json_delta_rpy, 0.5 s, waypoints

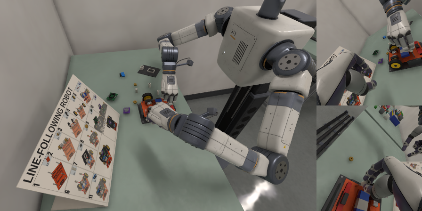R 436 50 107, 10 2 -99, 10 99 3, 5, tips 14 35 124, 23 55 125, 6 55 125, -10 42 58, -22 41 52. L 537 210 188, 13 -31 -94, -36 87 -34, 11, tips 15 -29 124, 15 -66 126, 6 -43 74, -10 -40 65, -21 -39 59. Base. Camera 646 549 657, -20 -65 -73, -97 25 4

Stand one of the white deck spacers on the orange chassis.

{"right": {"position": {"x": 0.0, "y": -0.1, "z": -3.5}, "grip": 0.00, "thumb": {"thumb_x": 0.0, "thumb_y": 6.5, "thumb_z": -1.8}, "index": {"index_x": -0.6, "index_y": -2.4, "index_z": -0.9}, "middle": {"middle_x": 0.7, "middle_y": -2.8, "middle_z": -0.9}, "ring": {"ring_x": -0.1, "ring_y": -0.2, "ring_z": -0.2}, "little": {"little_x": 0.3, "little_y": 0.0, "little_z": -0.1}}, "left": {"position": {"x": 0.0, "y": -0.1, "z": 0.1}, "thumb": {"thumb_x": 0.2, "thumb_y": -0.1, "thumb_z": 0.0}, "index": {"index_x": -0.1, "index_y": 0.3, "index_z": 0.0}, "middle": {"middle_x": -0.1, "middle_y": 0.0, "middle_z": 0.1}, "ring": {"ring_x": 0.0, "ring_y": 0.0, "ring_z": 0.2}, "little": {"little_x": 0.4, "little_y": -0.8, "little_z": -0.6}}}
